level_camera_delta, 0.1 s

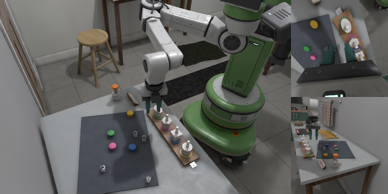R 36 682 628, 0 100 0, 99 0 14, 33. Base. Camera 802, 0 70 71, 100 -1 0

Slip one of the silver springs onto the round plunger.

R488501474500518500500
